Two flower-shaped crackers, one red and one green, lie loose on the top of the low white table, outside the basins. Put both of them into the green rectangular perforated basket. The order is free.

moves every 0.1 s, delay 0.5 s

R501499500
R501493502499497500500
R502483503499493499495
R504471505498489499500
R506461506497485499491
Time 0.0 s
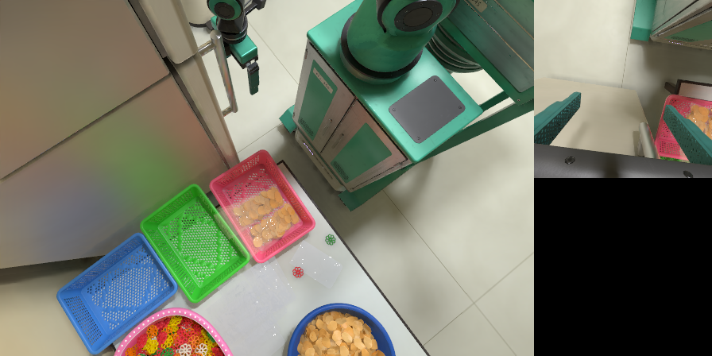C579 R486689365500600500558500418128e496515362

R509453509496483499500
R511450510495482498497
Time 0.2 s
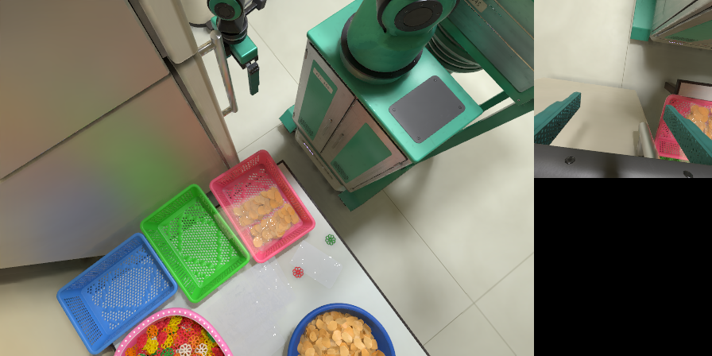C579 R486689365500600500558500418128e496515362

R514449511495481499500
R517449511496481500496
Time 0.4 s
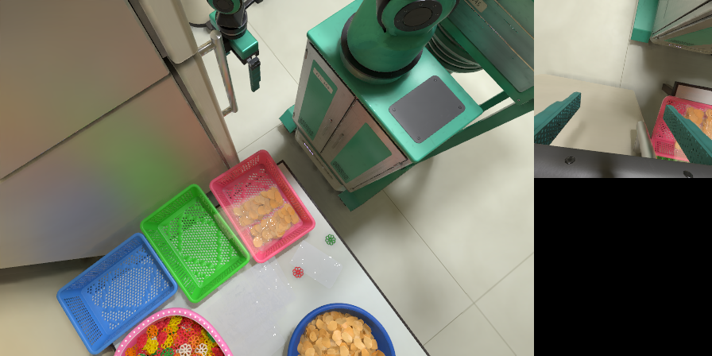C579 R486685366501600499563499422123e499512362

R519451508497482500500
R520453505497482501496
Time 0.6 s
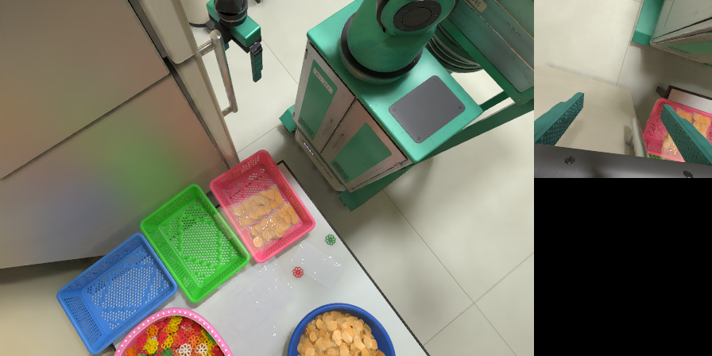C579 R487676367501600497572497430119e508506363

R520455500497481501500
R521456496497481501497
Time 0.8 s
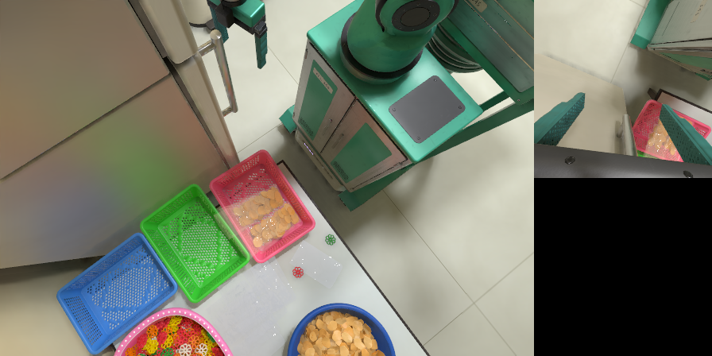C579 R490666369503600494580494441116e520499365

R519460491498481501500
R519463486499481501496
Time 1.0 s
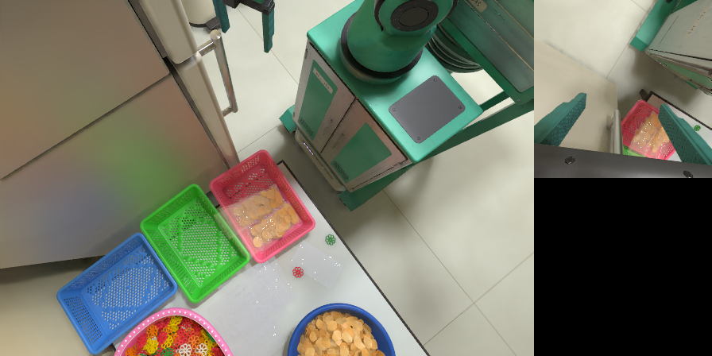C579 R493655371503600492588493452112e534493365

R517467479500481501500
R515470474501481502496
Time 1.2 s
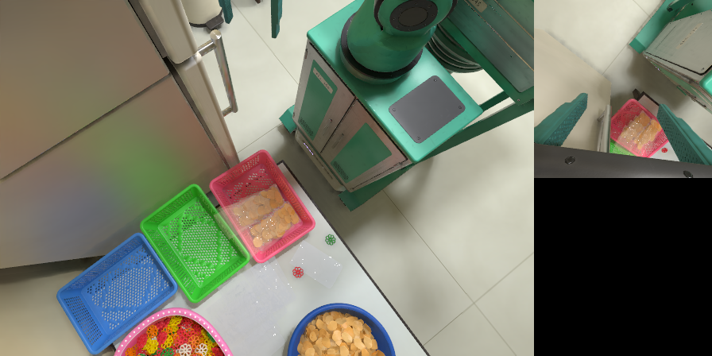C579 R497646371503599490593493465108e548490363

R512475470501481502500
R511479467501482503496
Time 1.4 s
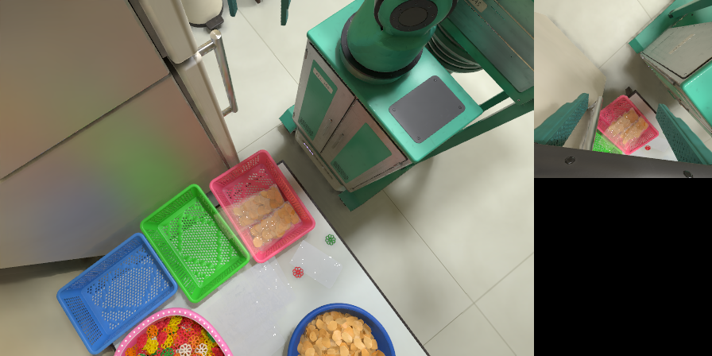C579 R501637370504599489597494478105e561488361

R509483464501482503500
R509485462501482504497
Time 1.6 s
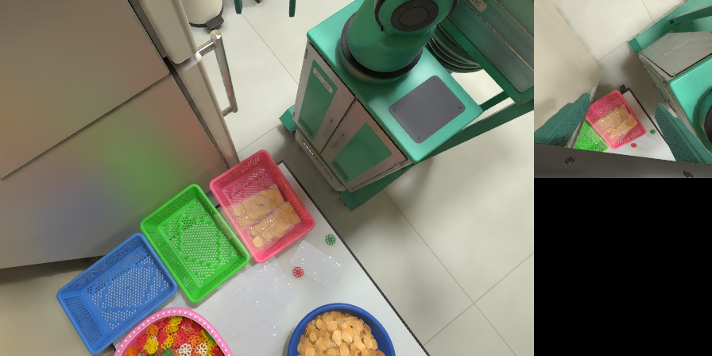C579 R505629366504599489600495492101e574487359

R506490460500482504500
R506493458499481505496e494498500
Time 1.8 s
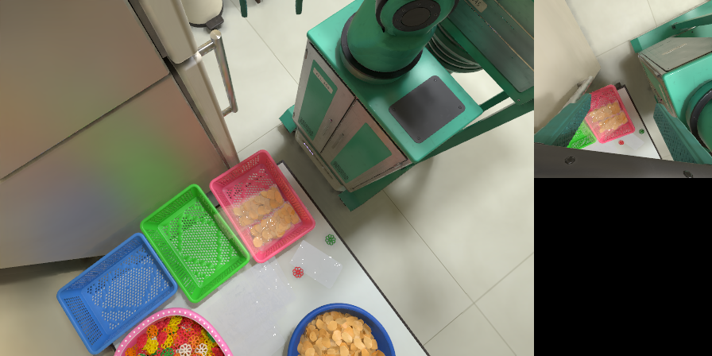C579 R508623360504600491600497506097e585488358

R503497456499481506500
R502499456499482507496
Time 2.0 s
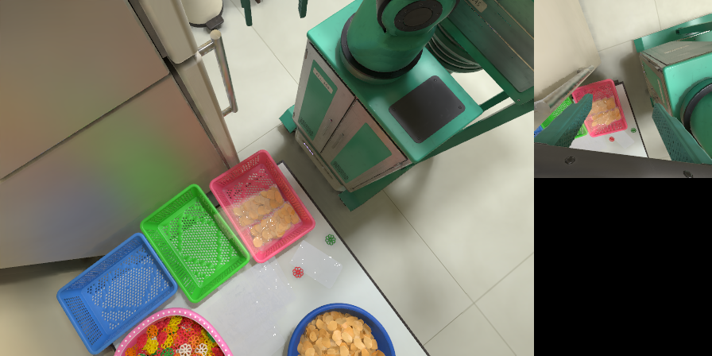C579 R510620353502600492598499519093e593489358

R500503455498483507500
R498506455497483506497
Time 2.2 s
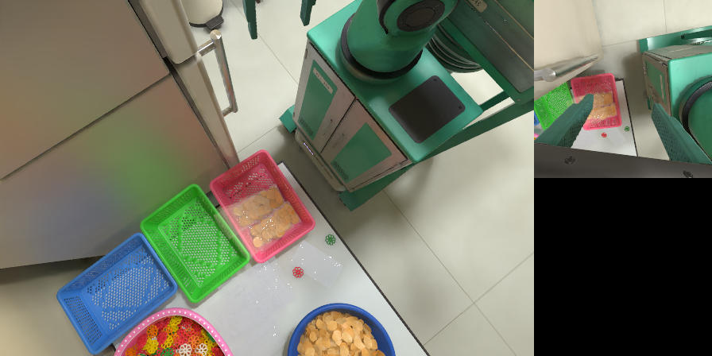C579 R510618347501600494596501529090e598490358

R497509455496482506500
R496512455496482507497
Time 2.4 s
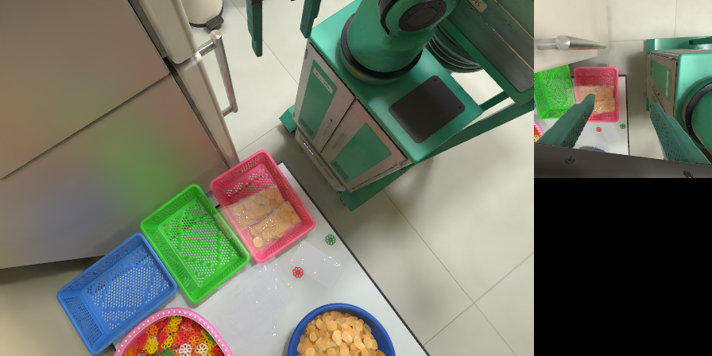C579 R511616338499600494591504541086e601491359

R496515454496483508500
R496517454496483508496
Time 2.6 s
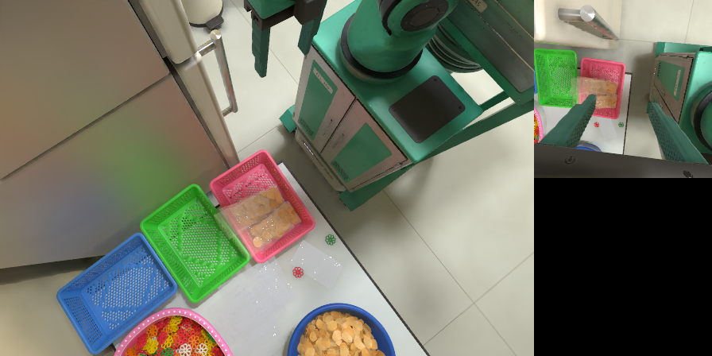C579 R512616326494600494582509556082e602491360

R497519456496483508500
R498521456496483508497
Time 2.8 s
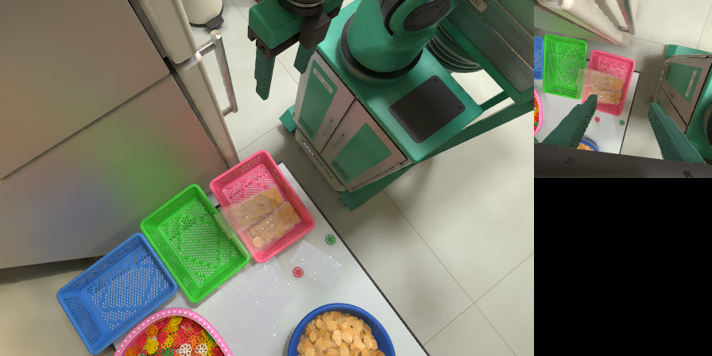C579 R511618317490599491574513566079e600491360

R499524456496482507500
R500525459496482507497
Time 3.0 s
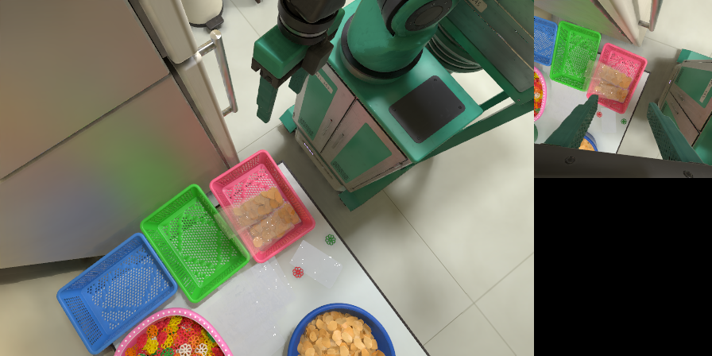C579 R510620310488599489567517572076e595490360

R502527460496483507500
R504528462496483508497
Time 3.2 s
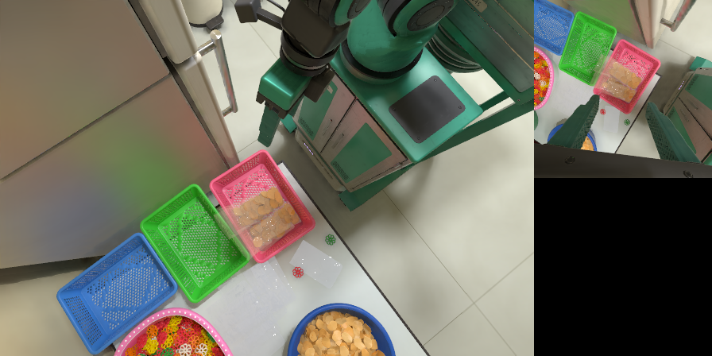C579 R509624300484598485556522580072e588488359

R506530464497483508500
R508532466497482507500
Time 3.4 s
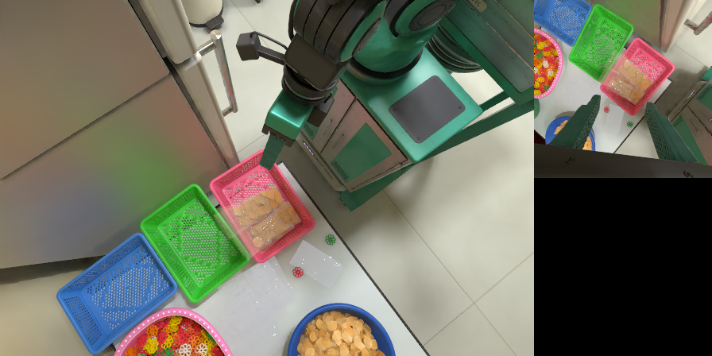C579 R508629288480596480542527587069e579487356

R510534469497482507500
R512535472498483507500
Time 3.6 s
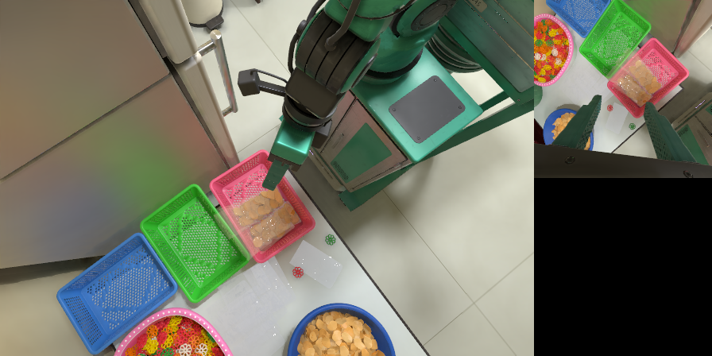C579 R508635280479594475528531591066e569487351

R515536475498483507500
R516537478498482507500e446539448
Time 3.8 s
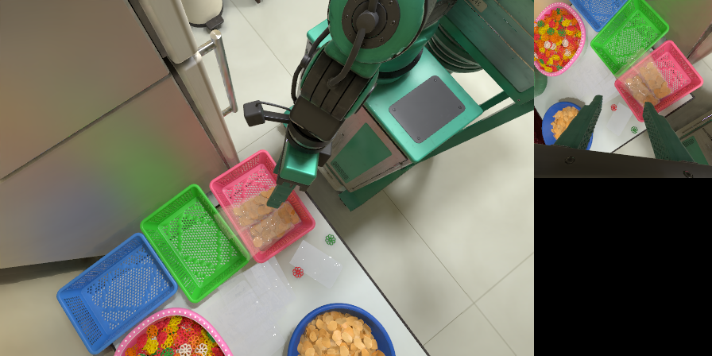C579 R509639274478593471519533592063e559488346

R517538481499482508500e451543447
R519539482500482508500
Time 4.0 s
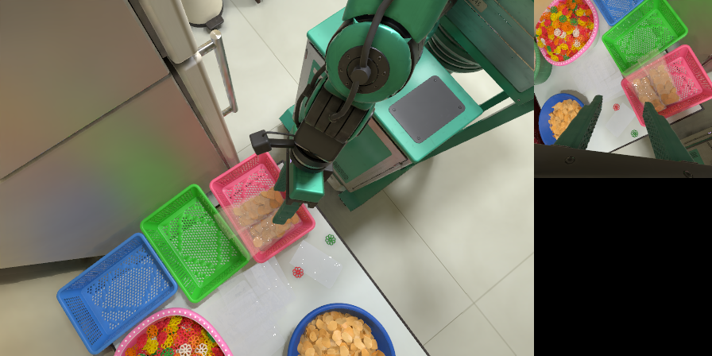C579 R511648264477591466501536593063e548491339

R521538486500483508500
R521539489500483507500
